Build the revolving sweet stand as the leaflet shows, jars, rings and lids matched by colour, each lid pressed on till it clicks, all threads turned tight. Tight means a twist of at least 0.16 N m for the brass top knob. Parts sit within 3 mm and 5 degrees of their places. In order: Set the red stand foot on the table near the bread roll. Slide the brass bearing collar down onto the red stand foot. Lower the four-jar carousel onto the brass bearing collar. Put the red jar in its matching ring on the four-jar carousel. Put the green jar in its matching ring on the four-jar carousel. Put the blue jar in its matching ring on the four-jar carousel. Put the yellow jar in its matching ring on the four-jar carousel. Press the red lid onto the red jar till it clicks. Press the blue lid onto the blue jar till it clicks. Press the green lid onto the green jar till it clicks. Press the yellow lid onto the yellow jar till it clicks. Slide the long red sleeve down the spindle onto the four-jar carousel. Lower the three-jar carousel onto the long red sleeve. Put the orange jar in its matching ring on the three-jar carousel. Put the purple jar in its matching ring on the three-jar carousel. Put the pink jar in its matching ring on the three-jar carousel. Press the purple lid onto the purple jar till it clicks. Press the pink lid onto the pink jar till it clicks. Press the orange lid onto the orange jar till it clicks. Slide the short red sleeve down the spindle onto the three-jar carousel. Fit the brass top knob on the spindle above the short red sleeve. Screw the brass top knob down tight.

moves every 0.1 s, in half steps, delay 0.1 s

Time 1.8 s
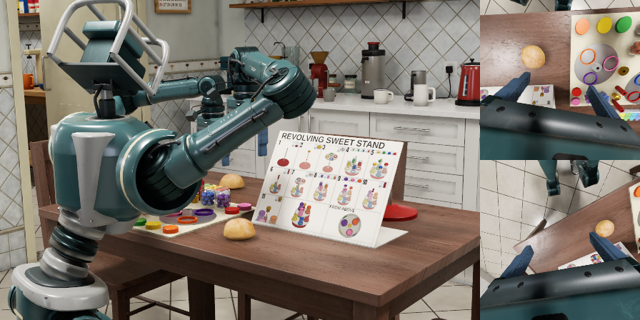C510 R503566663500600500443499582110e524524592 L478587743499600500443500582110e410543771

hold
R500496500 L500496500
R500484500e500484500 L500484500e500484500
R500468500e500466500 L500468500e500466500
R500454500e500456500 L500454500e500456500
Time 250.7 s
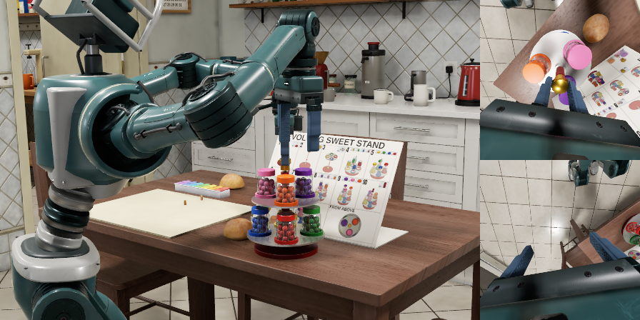C510 R527548574499600500462499592110e492525515 L527580695500600500513500599030e462521732

L500500500502538500500
L500500500500538500500
L500500500502542500500e498498500
L500500500502568500500
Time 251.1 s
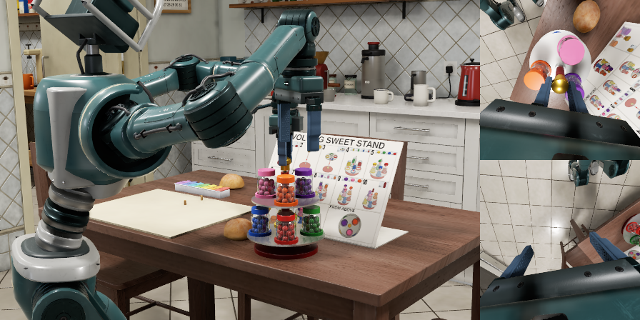C510 R527548574499600500462499592110e492525515 L527580695500600500541501591030e462523732

L500500500502596500500
L500500500502610498500e497506505
L500500500502612498500
L500500500502612498500
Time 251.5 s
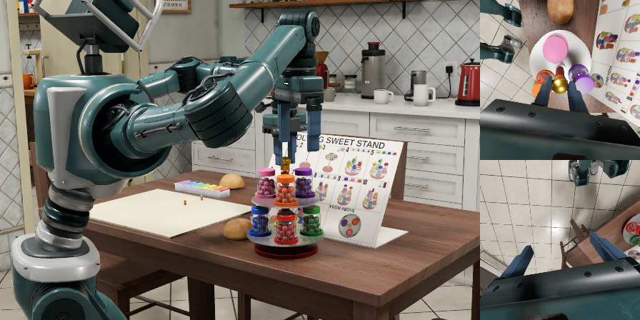C510 R527548574499600500462499592110e492525515 L527580695499600499587501549030e462524732

L500500500502614498500e500506502
L500500500502612498500
L500500500502612498500
L500500500500614498500e497506505
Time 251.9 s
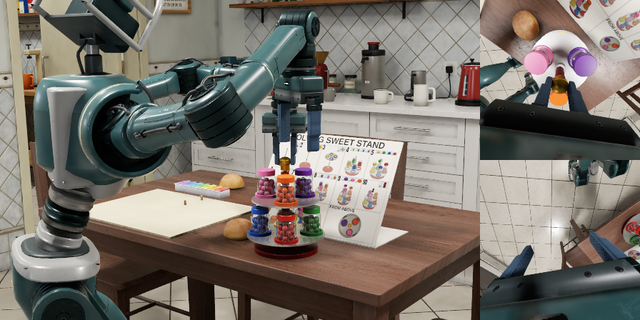C510 R527548574499600500462499592110e492525515 L527580695499600500595501469030e462526733

L500500500500612498500
L500500500500612498500
L502500500500614498500e500508502
L502500500500612498500
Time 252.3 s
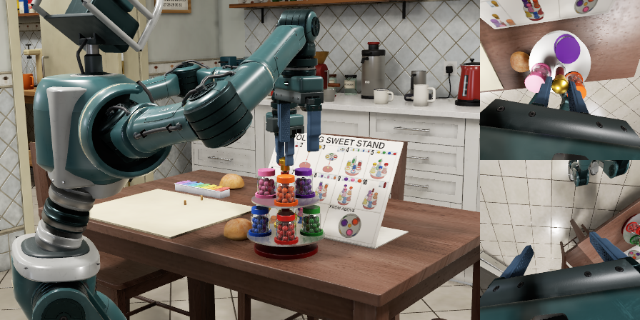C510 R527548574499600500462499592110e492525515 L527580695499600500541500409030e463528733

L502500500500606498511
L502500500500568498500
hold
L498502500500504500500
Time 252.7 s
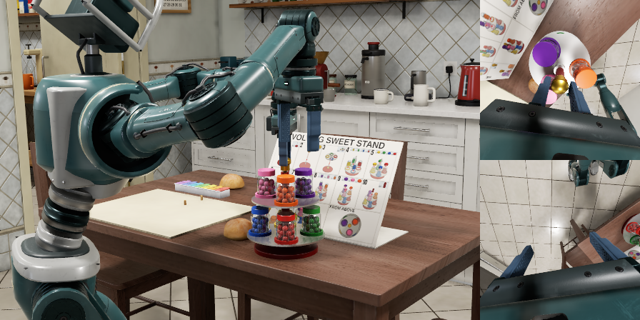C510 R527548574499600500462499592110e492525515 L527580695500600500473500404040e463529733

L498500500500492500500
L500500500500454500500e500490498
L500500500500412500500
L500500500498392500500
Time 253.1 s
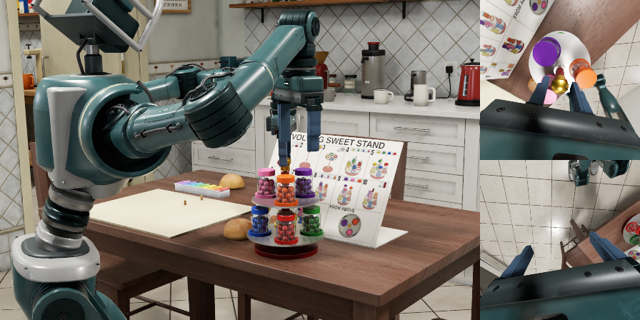C510 R527548574499600500462499592110e492525515 L527580695500600500485500401041e462529733

L500500500498390500500e502492498
L500500500500390500500
L500500500500388500500
L500500500498388500500e500490498
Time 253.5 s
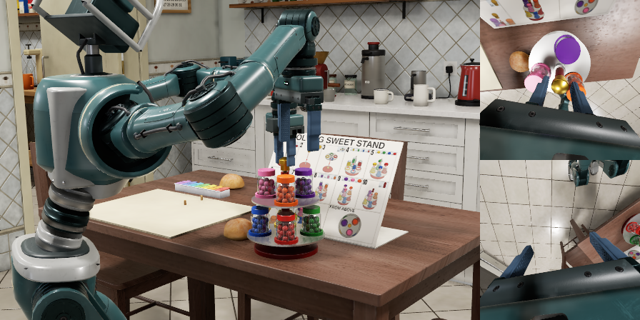C510 R527548574500600500462499592110e492525515 L527580695500600500560500420041e462527733

L500500500498390500500
L500500500500390500500
L500500500500388500500e500490498
L500500500500388500500
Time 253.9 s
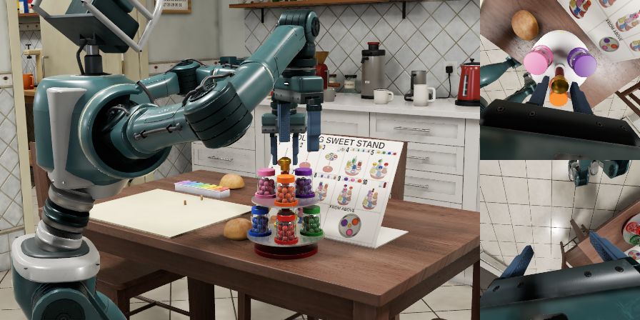C510 R527548574499600500462499592110e492526515 L527580695500600500600500490041e462526733

L500500500498388500500e501486496
L500500500498390500500
L500498500500388500500
L500500500500388500500e499488496
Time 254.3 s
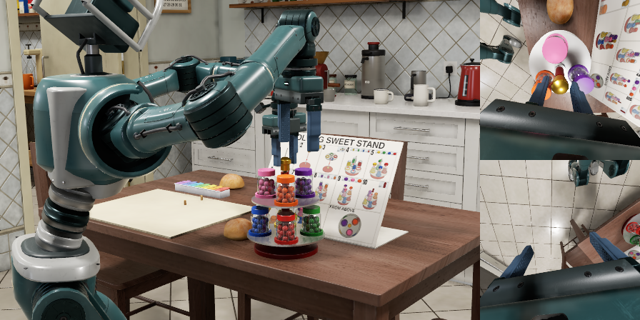C510 R527548574499600500462499592110e492525515 L527580695500600500575500566041e462523732

L500500500498390500500
L500500500498388500500
L500500500500388500500e499486496
L500500500500388500500
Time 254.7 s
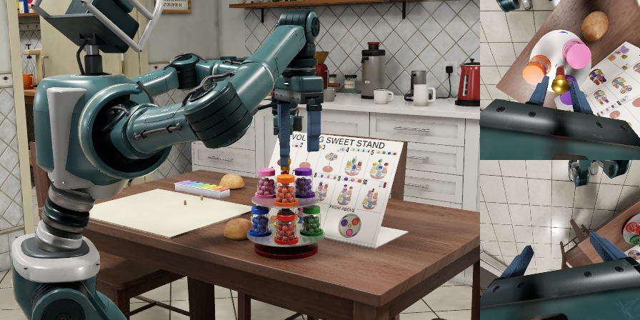C510 R527548574499600500462499592110e492525515 L527580695500600500503500600041e462521732

L500500500498390500500
L500500500498388500500e497486497
L500500502500388500500
L500498500500388500500
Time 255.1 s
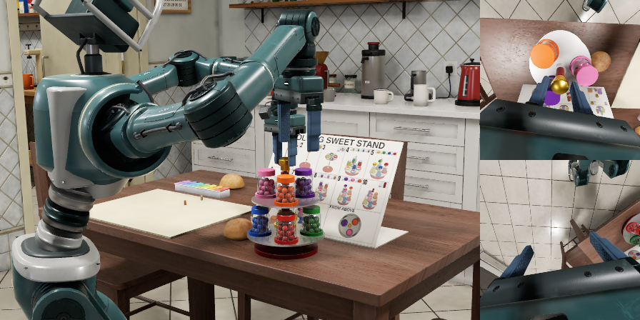C510 R527548574499600500462499592110e492525515 L527580695500600500429500570041e462519731

L500500500500388500500e498482492
L500500500500388500500
L500500500500396498500
L500500500500434498500
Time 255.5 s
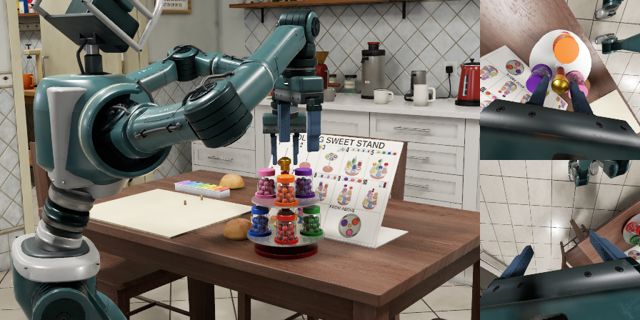C510 R527548574499600500462499592110e492525515 L527580695500600500400500495041e461515729

hold
hold
L500500500500500500500
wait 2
L500500500500500500480
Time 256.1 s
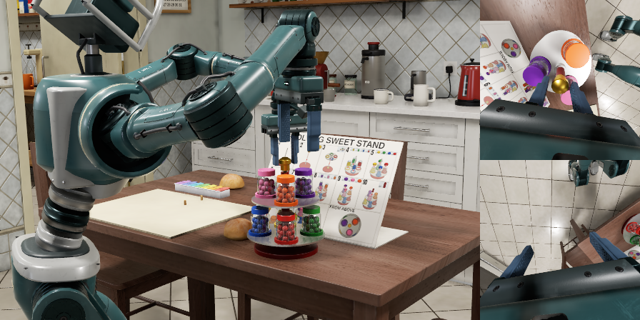C510 R527548574499600500462499592110e492525515 L527580696500600500406500466041e461514729

hold
hold
hold
L500500500500508500500
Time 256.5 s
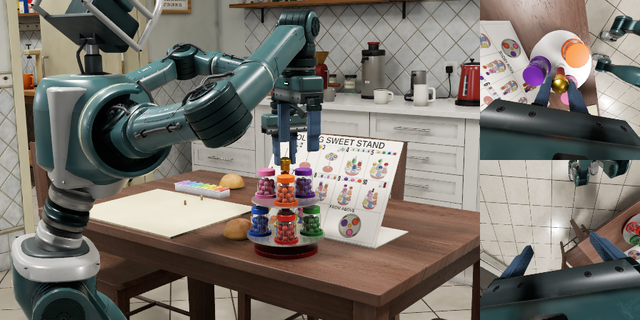C510 R527548574499600500462499592110e492525515 L527580695500600500406500466031e461514730

L500500500500546500500e502502500
L500500500500588500500
L500500500500608500500
L500500500500612502500e503514503
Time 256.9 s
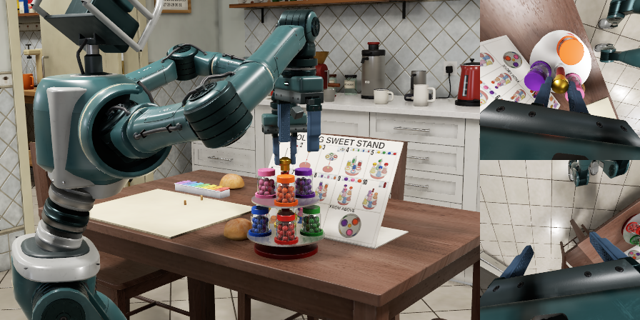C510 R527548574499600500462499592110e492525515 L527580696500600500400500498030e461515730

L500500498502614500500
L500500498502614500500
L500500500502612502500e502510502
L500500500502612502500
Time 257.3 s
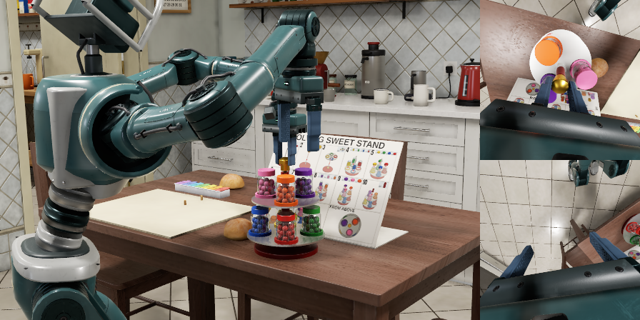C510 R527548574499600500462499592110e492525515 L527580696501600500431501573030e461519731

L500500500502612502500
L500500500502612502500e502512502
L498502500502612500500
L498502500504612499500
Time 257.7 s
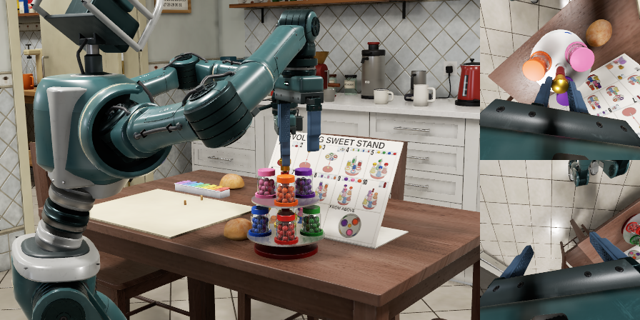C510 R527548574499600500462499592110e492525515 L527580695500600499507501600030e462522732

L500502500504612499500e502506500
L500502500504612499500
L500502500504614499500
L500502500502614498500e500508502
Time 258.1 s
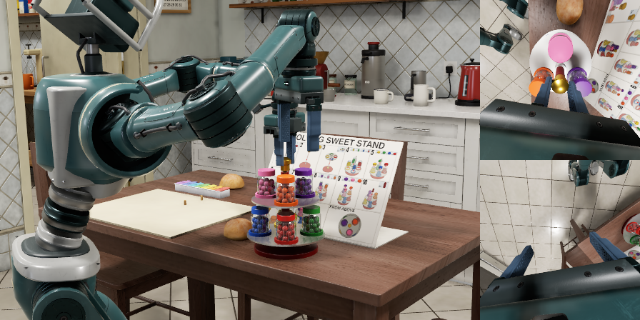C510 R527548574499600500462499592110e492525515 L527580695499600499578501563030e462524732

L500502500502614498500
L500502500502612498500
L500502500502612498500e497508505
L500502500500612498500
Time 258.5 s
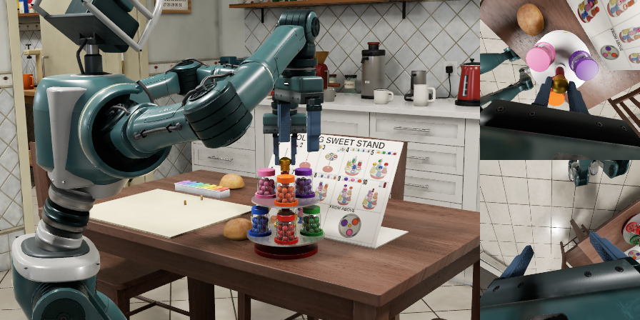C510 R527548574499600500462499592110e492525515 L527580695499600500599501485030e463526733

L500502500500610498500e497506505
L500502500500612498500
L502502500500612498500
L502502500500612498500e500506502
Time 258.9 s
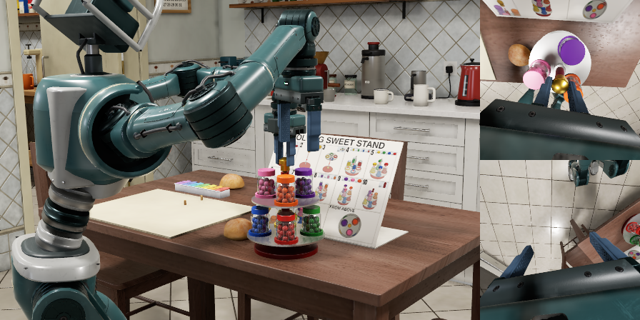C510 R527548574499600500462499592110e492525515 L527580695499600501556501417030e463527733

L502502500500612500500
L502502500500606500510
L502502500500566500500
L502502500500526498500
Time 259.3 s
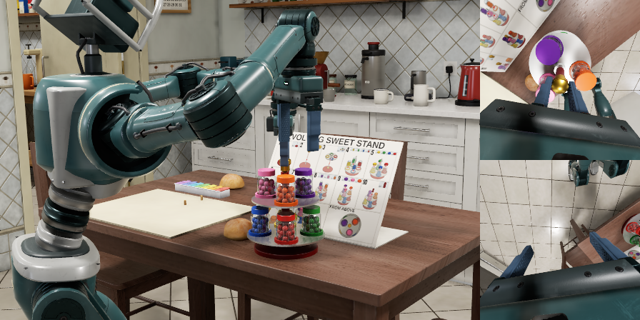C510 R527548574500600500462499592110e492525515 L527580696500600500479500402030e463529733

hold
L498498500500492500500
L500498500498452500500e502492498
L500500500498412500500
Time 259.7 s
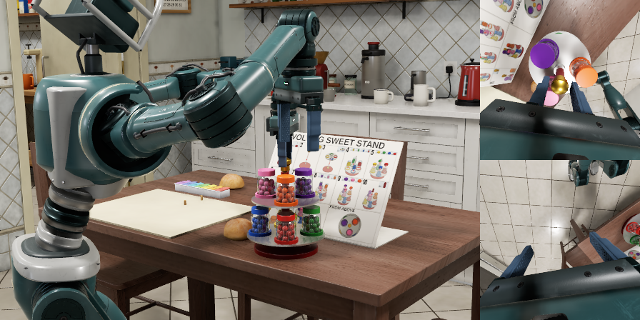C510 R527548574499600500462499592110e492525515 L527581695500600500470500405040e463530733

L500500500500392500500e500490498
L500500500500390500500
L500500500500388500500e500490498
L500500500498390500500
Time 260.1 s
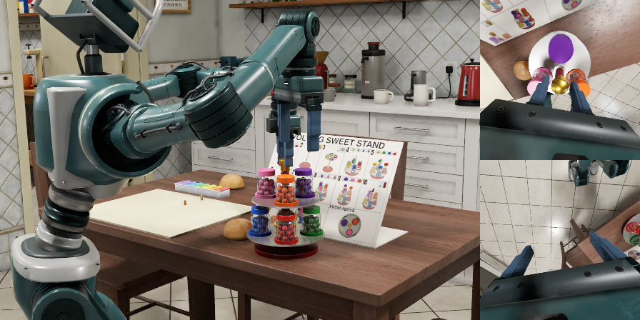C510 R527548574499600500462499592110e492525515 L527580695500600500540500408040e462528733

L500498500498388500500
L500500500498388500500e500490498
L500500500500388500500
L500500500500390500500
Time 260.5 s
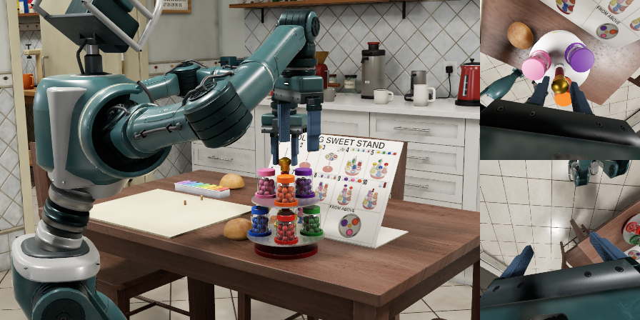C510 R527548574499600500462499592110e492525515 L527580695500600500594500467040e462526733

L500500500500388500500e500490498
L500500500498388500500
L500500500498390500500e498488498
L500502500498388500500
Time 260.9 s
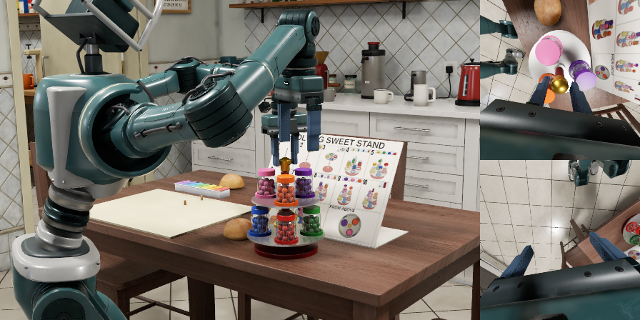C510 R527548574499600500462499592110e492525515 L527580695500600500588500547040e462524733

L500500500500388500500
L500498500500390500500e499486496
L500500500500388500500
L500500500498388500500
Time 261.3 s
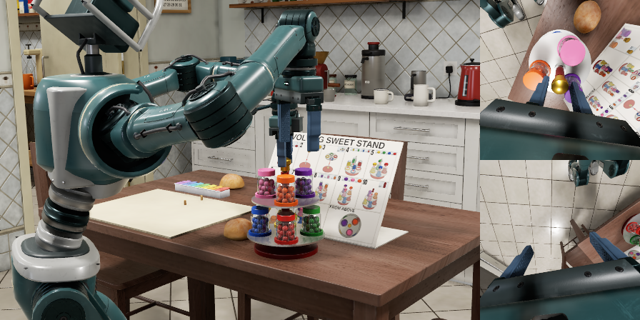C510 R527548574499600500462499592110e492525515 L527580696500600500527500596040e462522732

L500500500498388500500e499488496
L500500500498388500500
L500500500500390500500e499482494
L500500500500388500500
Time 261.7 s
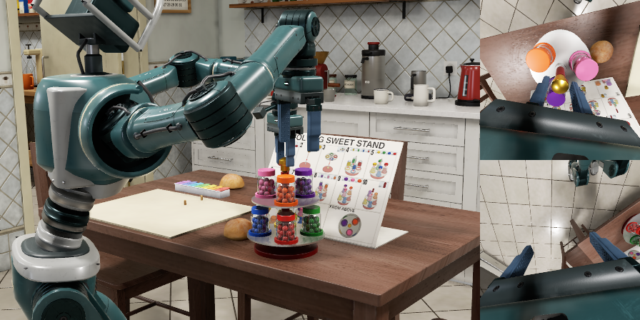C510 R527548574499600500462499592110e492525515 L527580695500600500447500585040e462520731

L500498500500388500500
L500500500498388500500e497486495
L500500502498388498500
L500500500500396500500
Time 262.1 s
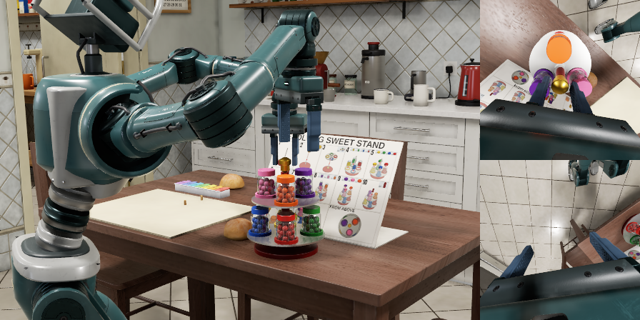C510 R527548574499600500462499592110e492525515 L527581695500600500402500519040e461517730

L500500500500434500500
L500500500500476500500
hold
L500500500500500500500
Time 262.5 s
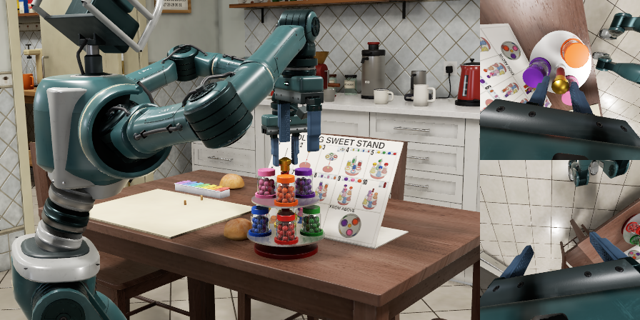C510 R527548574499600500462499592110e492525515 L527580695500600500405500470040e461515730

hold
L500500500500500500481
hold
hold
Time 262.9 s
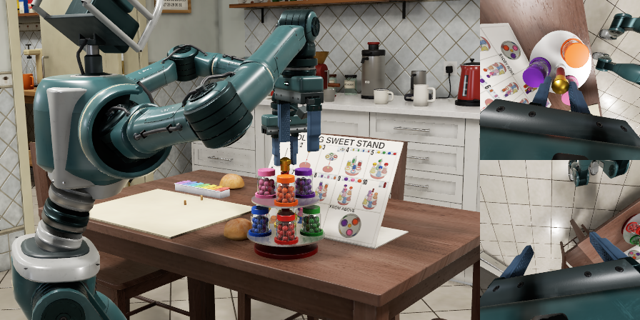C510 R527548574499600500462499592110e492525515 L527580695500600500405500469031e461515730

hold
L500500500500508500500
L500500500500546500500e500500500
L500500500500586500500
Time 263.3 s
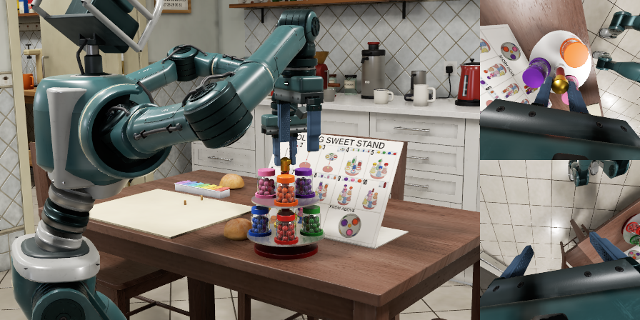C510 R527548574499600500462499592110e492525515 L527580695500600500403500476030e461515730

L500500500502606500500
L500500500502612500500e501512506
L500500500500612500500
L500500500500612500500
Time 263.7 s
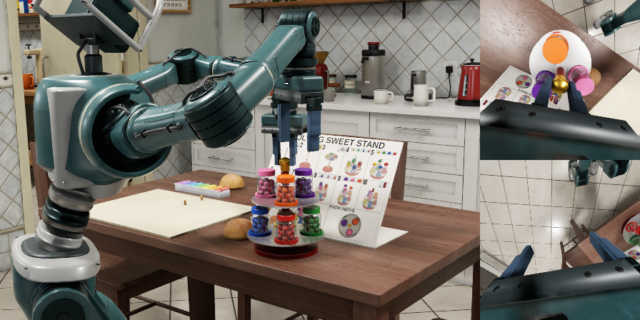C510 R527548574499600500462499592110e492525515 L527580695500600500414500551030e461518731

L500500500500612500500e501512504
L500500500502612500500
L500500500502610500500
L500500500502612500500e500508502
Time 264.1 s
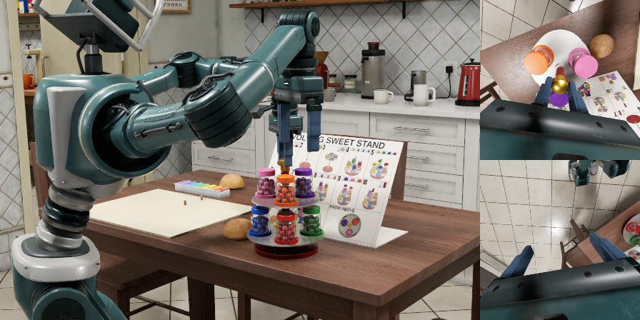C510 R527548574499600500462499592110e492525515 L527581695500600500478500597030e462520732

L500500500502612500500
L500500500502612500500
L500500500502612500500e502510502
L500500500502612500500
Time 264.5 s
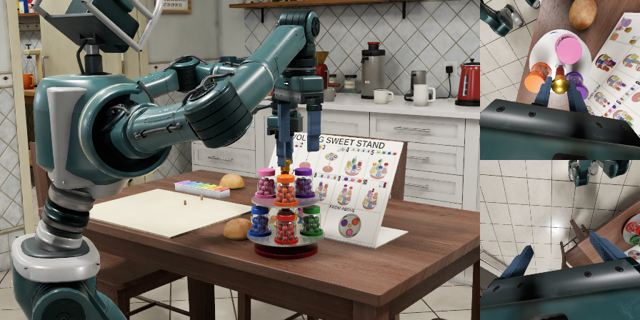C510 R527548574499600500462499592110e492525515 L527581695500600499557501582030e462523733

L500500500502610500500
L500500500502610498500e500508502
L500500500502612498500
L500500500502612498500e498504502
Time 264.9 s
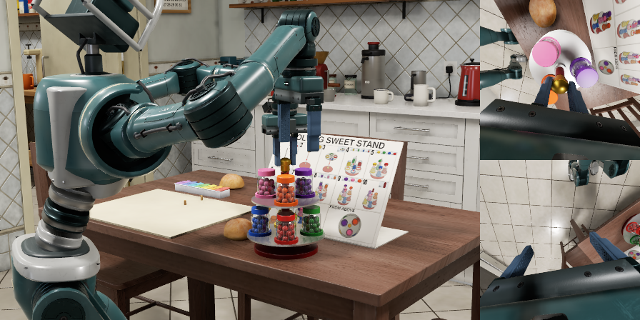C510 R527548574499600500462499592110e492525515 L527581695499600499599501515030e462526733

L500500500502610498500
L500500500502606498500
L500500500500582498500
L500500500500554498500e497498503
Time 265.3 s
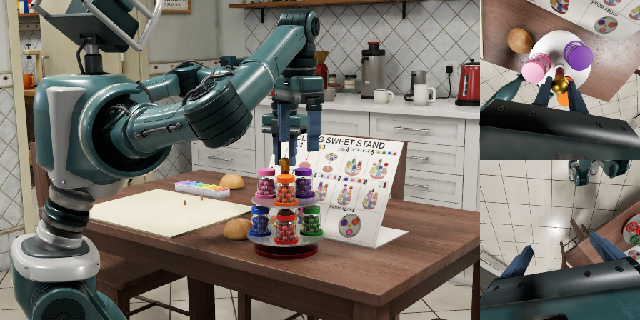C510 R527548574499600500462499592110e492525515 L527581695499600500581501441030e463527733

L500500500500540498500
L500500500500538498500
L500500500500538498500
L500500500500542498500
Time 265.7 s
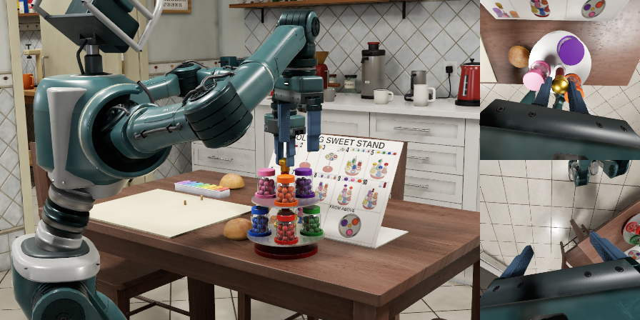C510 R527548574499600500462499592110e492525515 L527581695499600501559501419030e463527733

L500500500500566498500
L500500500500594500500e498504502
L500500500500608500500
L500500500500604500510
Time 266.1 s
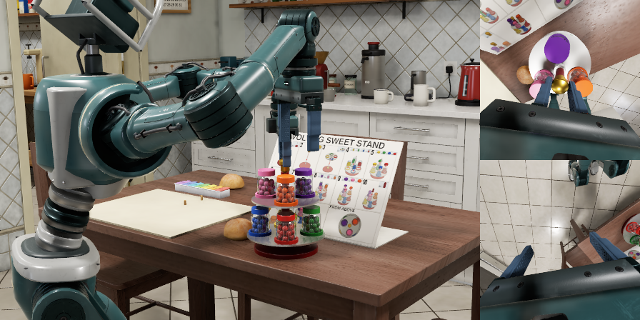C510 R527548574499600500462499592110e492525515 L527581695500600501508501400030e463529733

L500500500500566500500
L500500500500524500500
L500500500500504500500
L500500500500492500500e502492498
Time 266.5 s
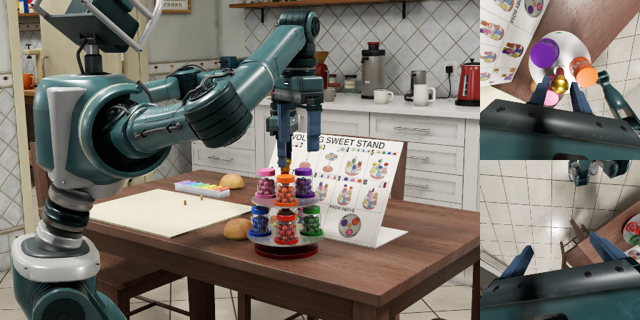C510 R527548574499600500462499592110e492525515 L527581696500600500469500405040e463530734

L500502500500454500500e500488498
L500500500498414500500
L500500500498394500500
L500500500500388500500
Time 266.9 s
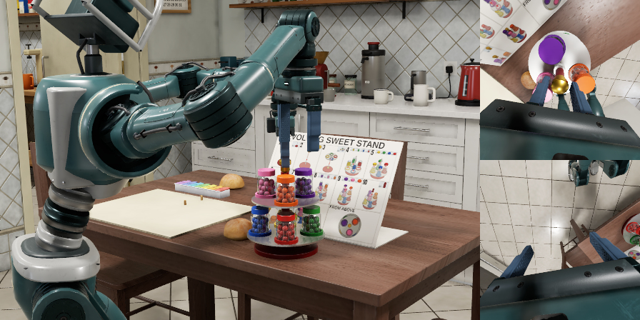C510 R527548574499600500462499592110e492525515 L527581695500600500510500401040e462529733

L500500500500388500500e500490498
L500500500500388500500
L500500500498388500500
L500500500498388500500e500490498
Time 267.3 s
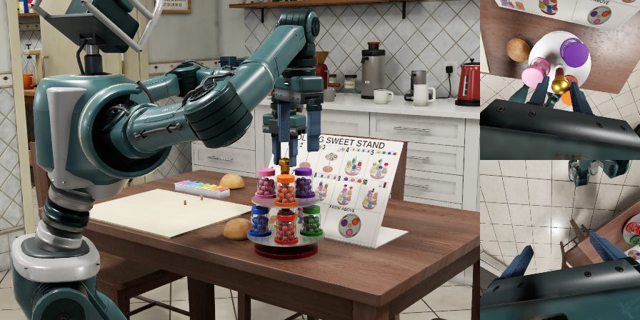C510 R527548574499600500462499592110e492525515 L527581695500600500580500440040e462527733

L500500500500388500500
L500498500500388500500
L500500500498390500500e500490498
L500500500498388500500
